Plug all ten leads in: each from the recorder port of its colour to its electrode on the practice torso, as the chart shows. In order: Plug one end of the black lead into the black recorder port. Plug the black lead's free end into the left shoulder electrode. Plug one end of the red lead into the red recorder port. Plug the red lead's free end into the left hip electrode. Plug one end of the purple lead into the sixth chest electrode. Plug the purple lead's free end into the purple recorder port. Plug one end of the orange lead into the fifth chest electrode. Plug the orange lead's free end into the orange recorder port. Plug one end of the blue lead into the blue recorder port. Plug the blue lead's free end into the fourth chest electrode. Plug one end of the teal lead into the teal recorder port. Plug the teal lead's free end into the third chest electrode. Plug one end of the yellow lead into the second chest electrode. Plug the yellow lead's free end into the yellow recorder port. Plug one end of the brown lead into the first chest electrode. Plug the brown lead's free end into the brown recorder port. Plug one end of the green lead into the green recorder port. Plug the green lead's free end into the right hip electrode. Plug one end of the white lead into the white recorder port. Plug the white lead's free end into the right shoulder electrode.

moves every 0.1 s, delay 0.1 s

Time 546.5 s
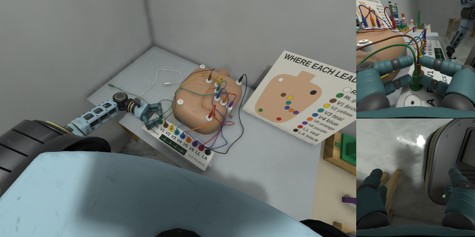C563 R560732183499600496404500528112t519434631i519566631m481566631r481434631e552602175 L483624312591506459458503409012t519515609i519487609m481485608r481515608e399595271 E520562

L486495506i500496500m500498500r500502500
L481489509i500499500
L477477515501500503500t500499500i500501500
L472466521503500506500
L464466530505501512500e479465518
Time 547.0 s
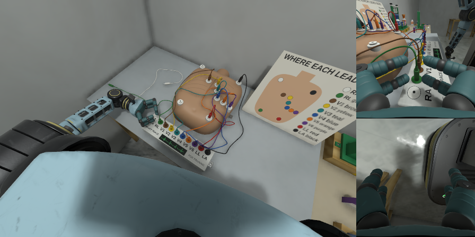C563 R560732183498600496404500528112t519434631i519566631m481566631r481434631e552602175 L477619315591507459459503409021t519518609i519481609m481482609r481518609e397593271 E520562

L456473538508501518500
L450483544510500524500
L445490549512500528500
L443494550513500530500
L442496551514500532500
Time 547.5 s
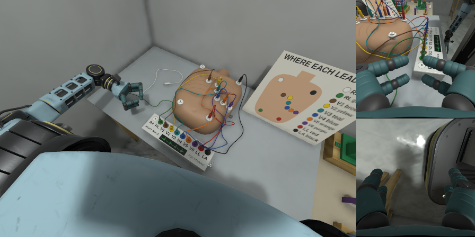C563 R560732183499600496404500528112t519434631i519566631m481566631r481434631e552602175 L459612330585536461457502410020t519518609i519482609m481482609r481518609e390579279 E520562

L442497551514499533500
L441497551514498534500
L441497551514497534500
L441498551514495535500
L442498551514492536500
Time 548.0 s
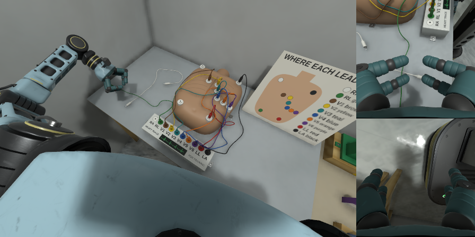C563 R560732183499600496404500528112t519434631i519566631m481566631r481434631e552602174 L436612350562573472458500409020t519518609i519482609m481482609r481518609e391570289 E520562

L442499551514489536500
L442502550513487537500
L444507549512487536500
L449518545511492533500
L456528539509500529500
